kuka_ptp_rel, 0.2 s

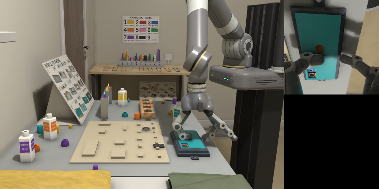R joints -19 44 29 106 -39 45 -113, 444 358 25, -5 2 -100, -96 27 5, 34, tips 0 -28 153, 30 125 157, 0 29 160, -30 124 157. Torso joints 727. Camera 913 1213 407, -29 -93 -23, -96 29 2

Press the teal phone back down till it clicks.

PTP_REL {A1 0.94, A2 -2.12, A3 1.11, A4 0.56, A5 0.59, A6 1.75, A7 -1.18}
GRIP(42.3)
SET_thumb({thumb_x 0.0, thumb_y -0.9, thumb_z 2.0})
